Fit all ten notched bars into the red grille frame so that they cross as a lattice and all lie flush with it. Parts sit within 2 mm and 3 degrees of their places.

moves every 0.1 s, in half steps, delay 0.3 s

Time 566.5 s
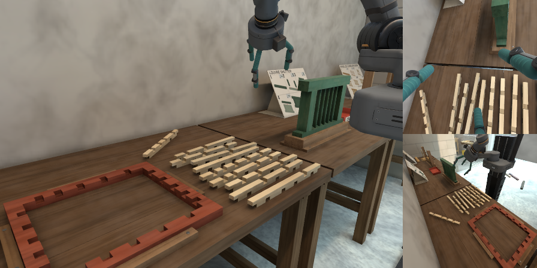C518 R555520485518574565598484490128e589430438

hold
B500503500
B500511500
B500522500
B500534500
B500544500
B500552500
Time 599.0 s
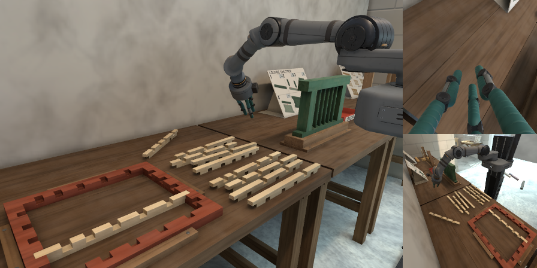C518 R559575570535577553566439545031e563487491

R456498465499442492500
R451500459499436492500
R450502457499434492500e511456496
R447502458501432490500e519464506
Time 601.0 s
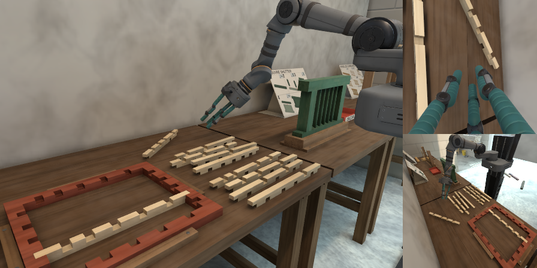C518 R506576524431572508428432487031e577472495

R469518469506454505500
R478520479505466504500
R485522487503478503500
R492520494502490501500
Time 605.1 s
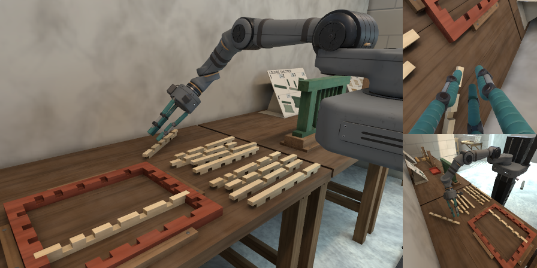C518 R459575481436569468458433439031e537491467

R500500503498506499500
R500500506497512497500
R500500513494522498500
R502498520490534497500
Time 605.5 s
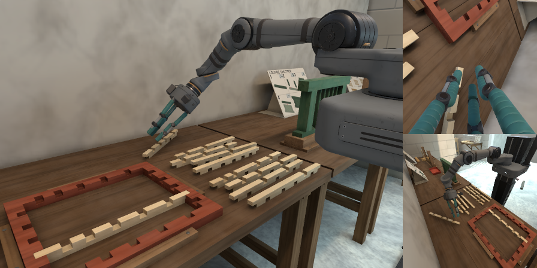C518 R459575481436569468458433439031e537491466

R501498527485546495500
R500498534483556496500
R502500541479566497500
R505500544477572499500
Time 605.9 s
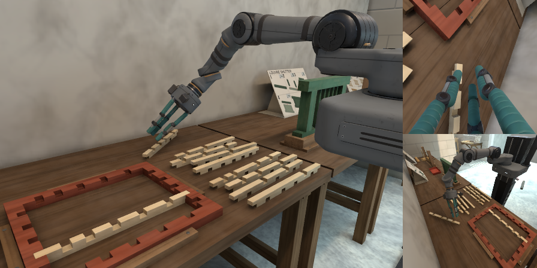C518 R459575483432569475448431450031e537486466

R506502545477574499500
R507502548476574501500
R505500546476574503500
R506500545478574507500
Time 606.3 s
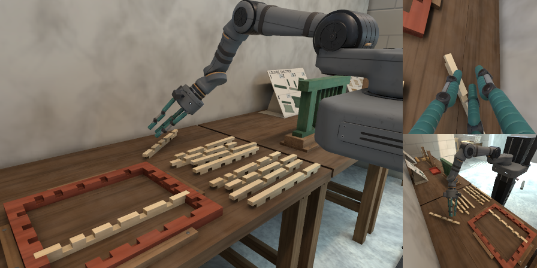C518 R459575492427568498432427490031e537479465

R506500545479574509500
R508502546481576510500
R506500545481576513500
R508500546483576514500
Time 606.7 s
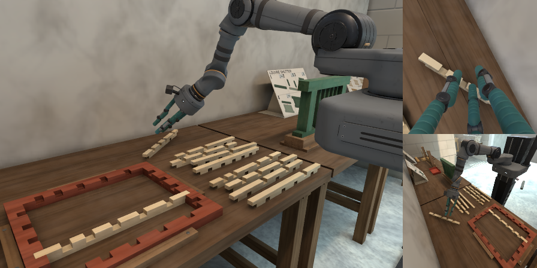C518 R461575501432569525443428540031e533474460

R508500546486576517500
R508502543487576518500
R508506541490572518500
R506508536494564516500
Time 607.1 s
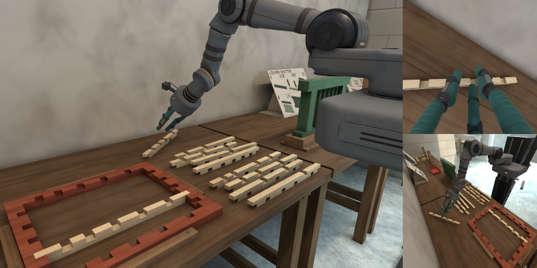C518 R463576511446569548481434573031e525474455

R507512529497554513500
R505512522498542512500
R504514517499530507500
R504514511500518503500
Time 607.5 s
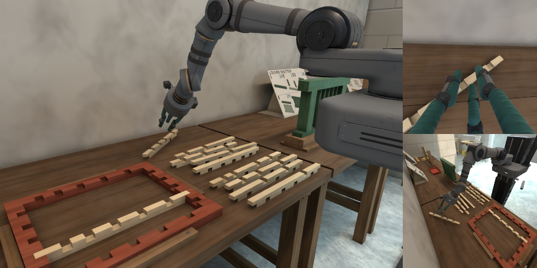C518 R465578519466569564529443577031e516479448

R500514506502508501500
R499512502
R500508500
hold
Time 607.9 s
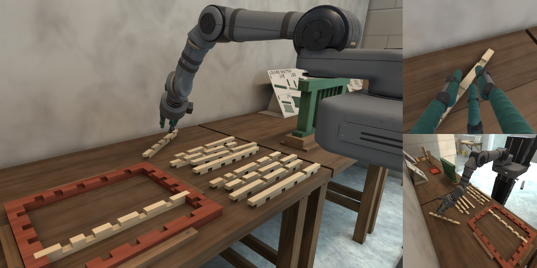C518 R466581522477569569549447569031e513486445

hold
R496508499
R494518498499500502500
R495524496
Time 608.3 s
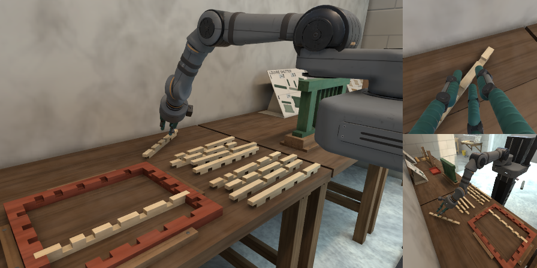C518 R466583522478568570550446568031e512489445

R498526499
R500522500
R499516502
R499510502
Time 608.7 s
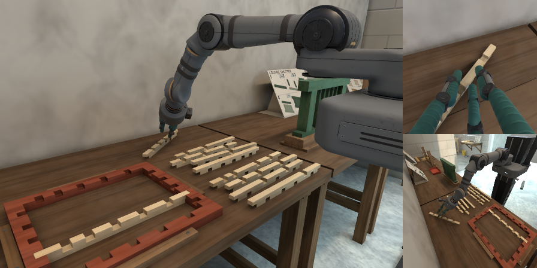C518 R465586522478569569550447568031e512492444

R500506500500500500497
R500502500
R500502500
R498504499
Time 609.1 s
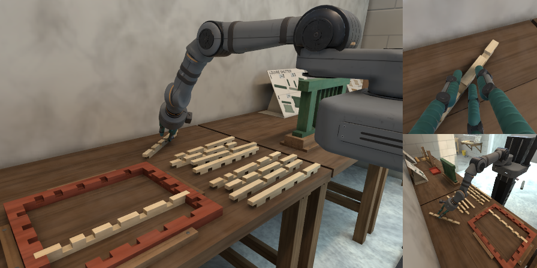C518 R465590522478569569550447568031e512495445

R500504500
hold
R500502500
R500502500500500500494
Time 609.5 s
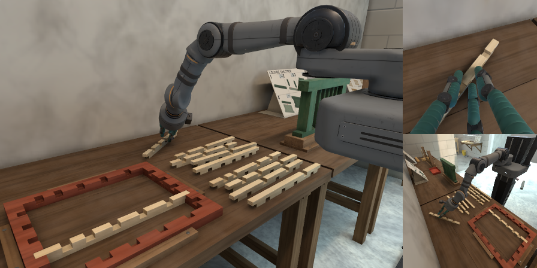C518 R465590522478568569550447568028e512496444

R500500500
hold
hold
hold
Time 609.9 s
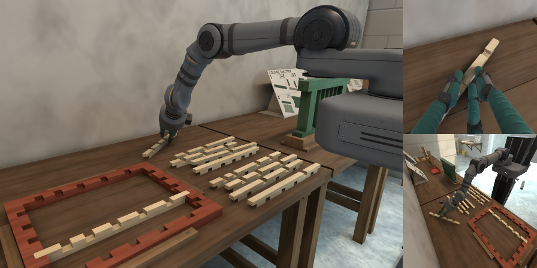C518 R465591522478568569550447568028e512497444

hold
R500488500500500500486
R500472500
R500448500
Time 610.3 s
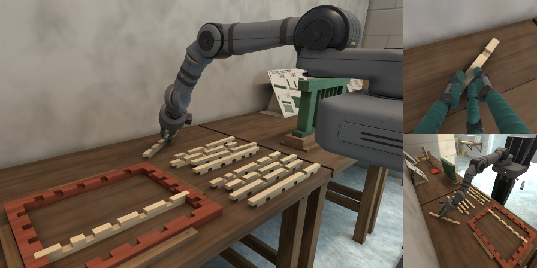C518 R465591522478568569550447568023e512496444

R501430498
R501410498
R503396500
R502390501
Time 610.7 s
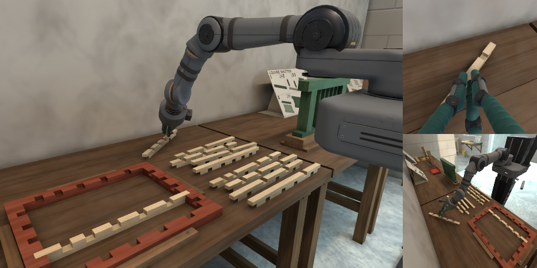C518 R465585522477568569550447568009e512491444

R503394500
R503406500
R502420501
R500442500
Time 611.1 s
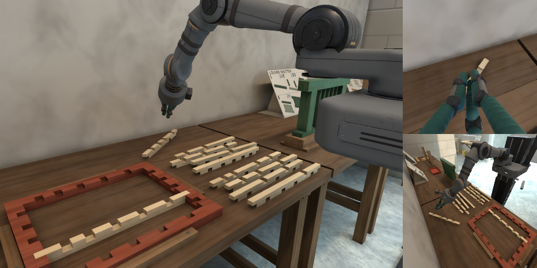C518 R465563522477568570550447568009e514473442

R500462500
R500482500
hold
hold
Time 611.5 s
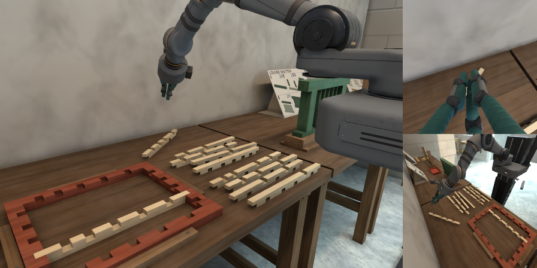C518 R465546522477568569550447568009e518461439

hold
hold
R500502500
R500514500e500514500
R500528500e500530500
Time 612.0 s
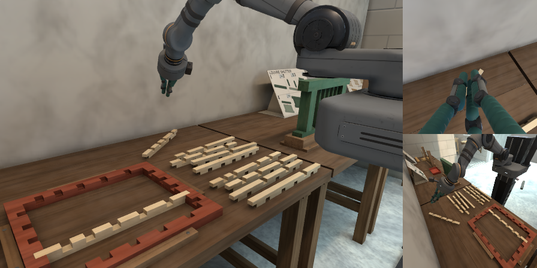C518 R465544522477568569550447568009e518459439

R500542500e500542500
R500550500e499548502
R500556500e497552503
R500552500e497550503
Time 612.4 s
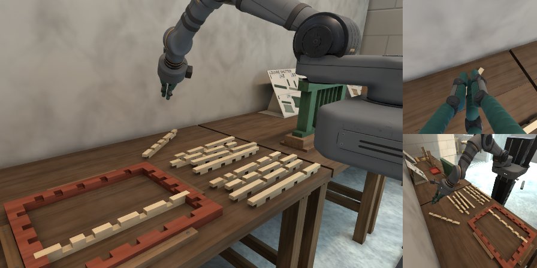C518 R465548522477568569550447568009e518463439

R500544500e500544500
R500542500e500544500
R500544500e500544500
R500544500e500544500
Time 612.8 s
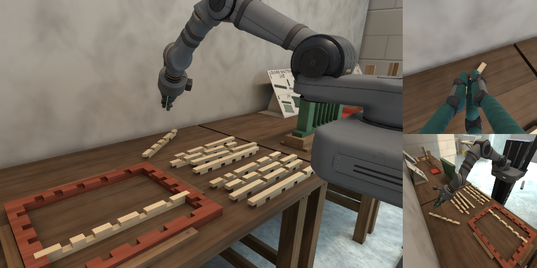C518 R465560522478568569550447568009e518473439

R500542500e500544500
R500542500e500544500
R500538500e500540500
R500526500e501532498
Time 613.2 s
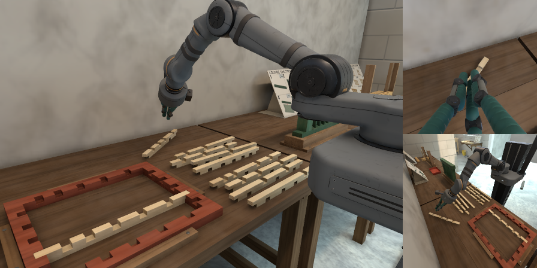C518 R465569522477568569550447568009e518483439

R500512500e503516497
Re500506500
hold
hold
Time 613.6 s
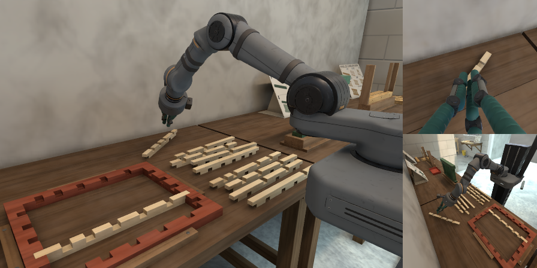C518 R465576522477568569550447568009e518491439

hold
R507500498500504497500
R518500497500510494500
R534498494499516492500
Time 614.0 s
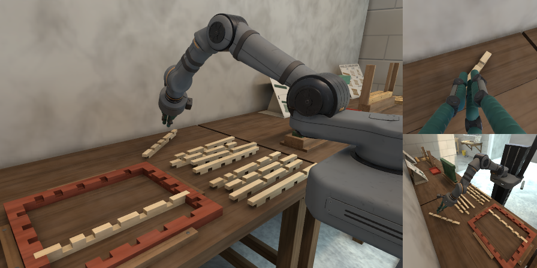C518 R465576522477568569550447568009e518492439

R551500493498524487500
R569500490494534482500
R584502488491542477500
R592510484487544476500
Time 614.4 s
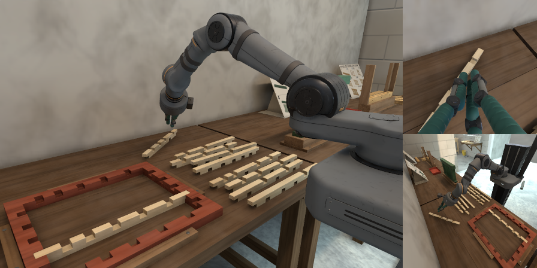C518 R470576521487570571554445564009e518491438

R592518484484544479500
R580528487485538484500
R563534491488530487500
R544540495492520491500
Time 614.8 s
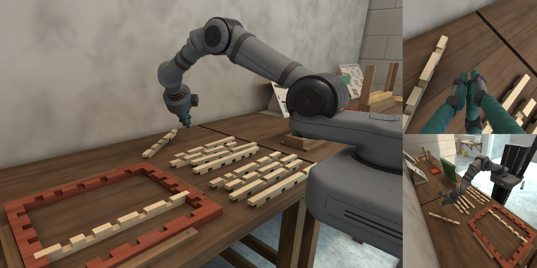C518 R488577519518574564562441551009e516494437

R527542496495512496500
R513532498498506499500
R504518498
R500508500
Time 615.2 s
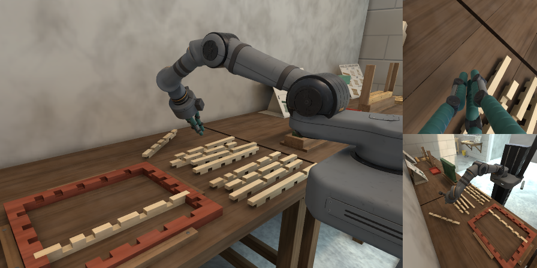C518 R500584517535577553566440544009e515502441

hold
hold
hold
R500504500
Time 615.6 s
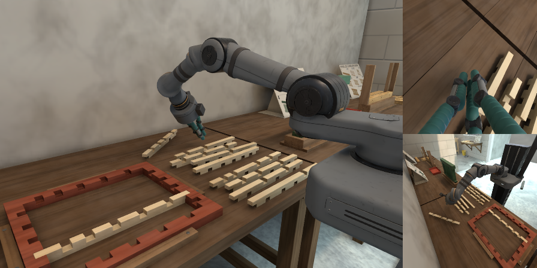C518 R501588517536577552567439543009e514506443

R500508500
R500510503
R500510503
R500512500
R498512499
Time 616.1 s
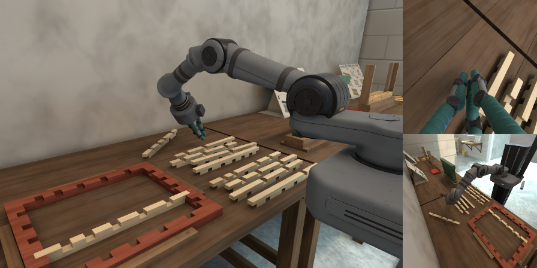C518 R501589517536577552567439543009e514506443

R500510500
R500504500
hold
hold
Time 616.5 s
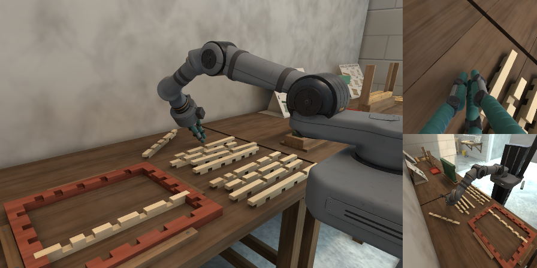C518 R501591517536577552567439543009e514508443

hold
R500500500498500499522
hold
hold
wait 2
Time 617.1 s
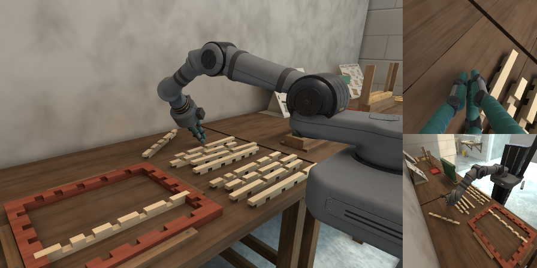C518 R501592517536577552567439543009e514508443

hold
hold
hold
R500490500
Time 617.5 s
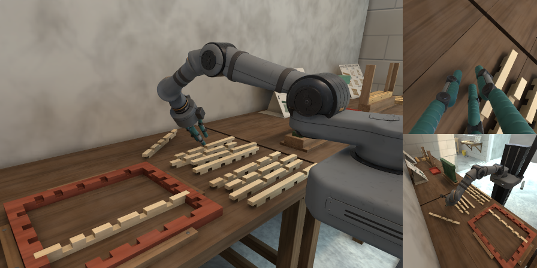C518 R501592517537577552567439543031e514509443

R500478500
R500462500
R500452500
R498456499500496500500
R498464499498488499500
R497472497498476496500
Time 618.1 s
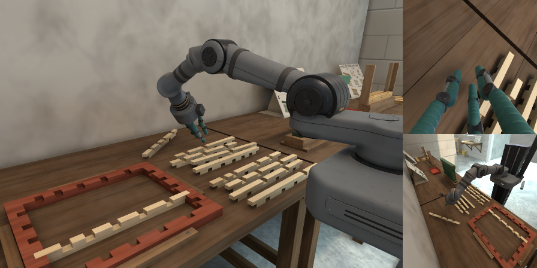C518 R501587517536577552567439543031e514506443

R495476496500466494500
R490482494500454494500
R487486494498442493500
R485492493499432492500
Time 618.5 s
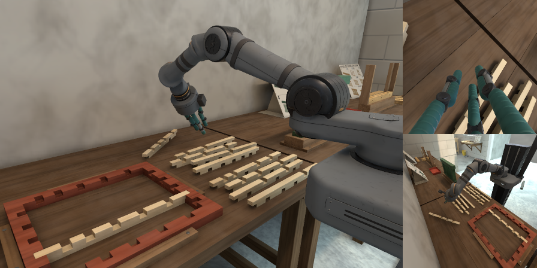C518 R501579517532577555561439550031e517497440

R485496490501428490500
R485500487501428490500
R483502489501432490500e552466516
R483502489502434491500
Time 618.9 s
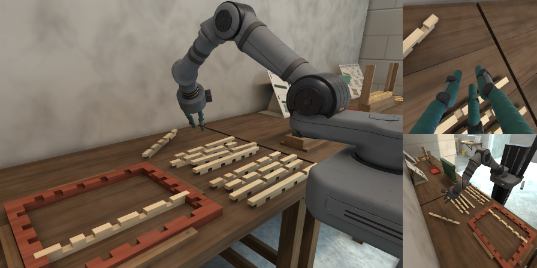C518 R498576516511576565532436569031e523483436

R487502491504436493500
R485500490504438495500
R482500490504434495500
R484500491505434494500
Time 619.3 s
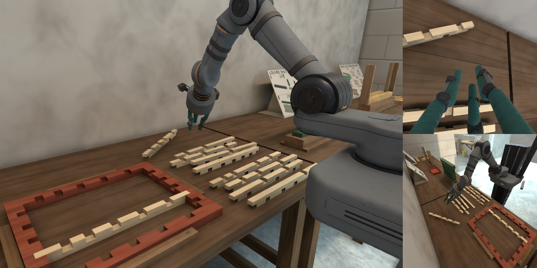C518 R494576513484574565489433574031e534475438

R490498494505448497500
R488496495503464500500
R488496495502472501500
R490498497502474501500
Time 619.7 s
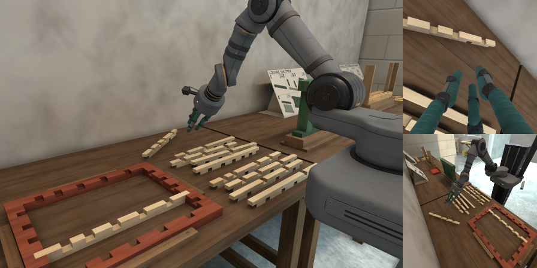C518 R492576510460574554453433557031e547474446

R491496498503476503500
R490496497503476503500
R487496494504470501500
R487500491504460501500
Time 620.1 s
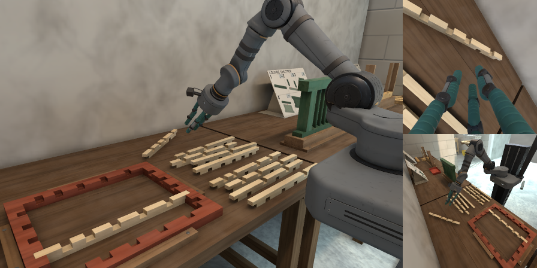C518 R491576509450574545440433544031e557477449

R486502486504454501500
R487504484506448500500
R487500484508436499500
R487500484510426501500
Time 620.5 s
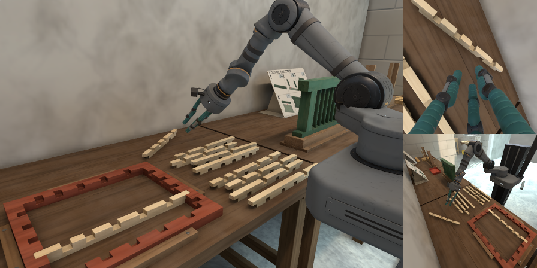C518 R489575508441572536432431527031e561479453

R487504484512422502500
R489506485512424502500
R490510487510430503500
R492516488509438505500
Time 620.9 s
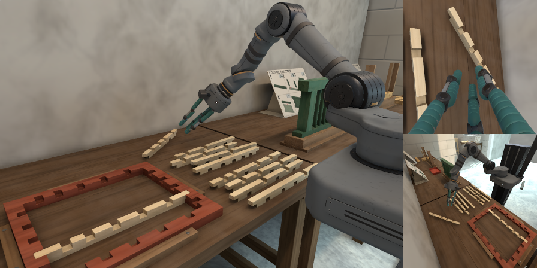C518 R486575505431571511428431490031e562483461

R494518492508450506500
R494520495506464505500
R495520496503476503500
R497520497502486501500
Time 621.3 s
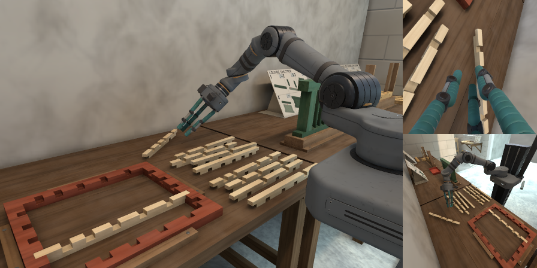C518 R484578502432570480445432451031e559498471

R498518499
R498514499
hold
hold
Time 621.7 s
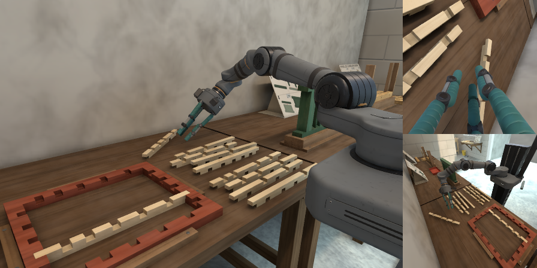C518 R483582501436570468457433439031e556511475

hold
hold
R499484502499504502500
R496470505497510500500
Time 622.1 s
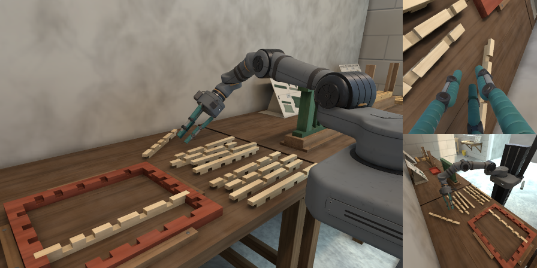C518 R483584501436570468458433439031e556512475

R493466505494520498500
R491474508491532495500
R488482514487542494500
R484486518483552496500
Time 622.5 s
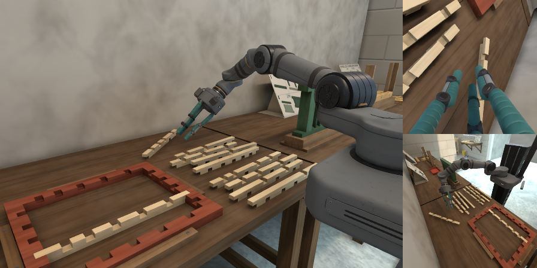C518 R483580502434569470455432442031e557509475

R480490520481560497500
R482496521481564497500
R482498521480566499500
R482500521479568500500
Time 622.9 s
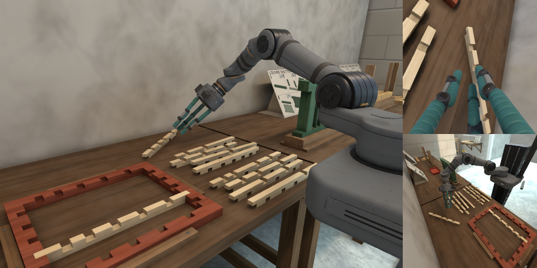C518 R480576505429569486437429469031e557498471

R483500523477568502500
R483500523479566503500e479480469
R482500524481566507500
R486500522482566509500
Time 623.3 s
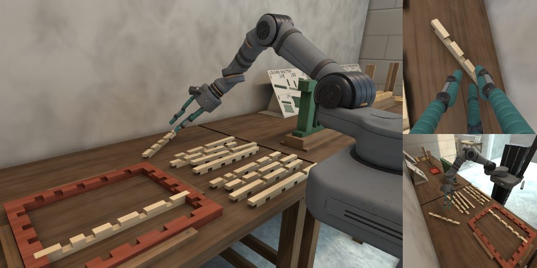C518 R476576510428569511433427514031e555488464

R490500518486552507500
R490498515490538505500
R493498515492534506500e493510486
R491498511492532506500e495510485
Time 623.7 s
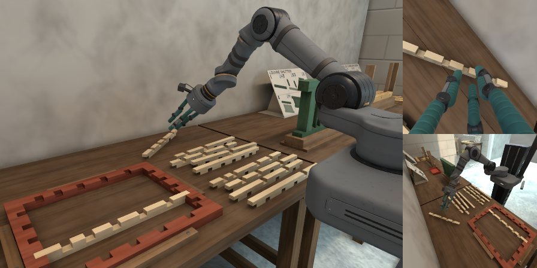C518 R473576514436569534453430553031e550485457

R494498510492530506500e475498486
R491500511494530508500e458490485
R490500512495532506500e452490480
R493498515495534506500e451492477
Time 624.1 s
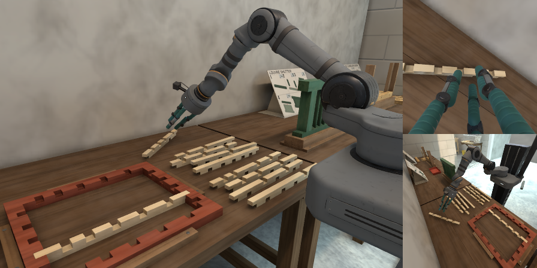C518 R472576516442569544471432568031e547486454

R495498515494536508500e448496474
R494500516494542510500e442502466
R493502515494546510500e437510457
R494502513495546509500e440520454
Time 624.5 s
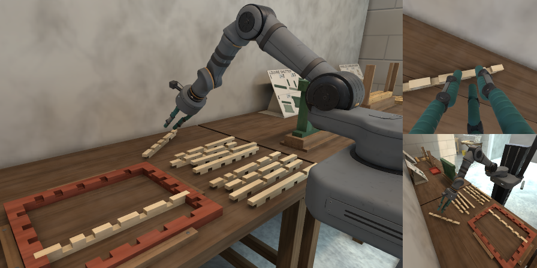C518 R470576518450569553492436576031e539484450

R497504510497544510500
R499508510497542510500
R498510512498540509500
R497512510496538507500
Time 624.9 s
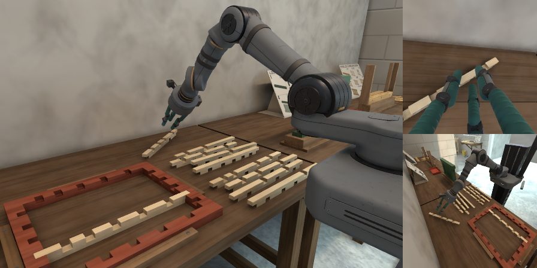C518 R467576521462569562521441578031e527486443

R495514506498528506500
R499516504499518504500
R500516503500510503500
R499514502
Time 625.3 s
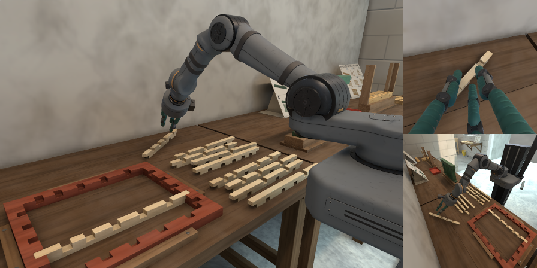C518 R466579523475569569546446571031e520492440

R499508502
hold
hold
hold
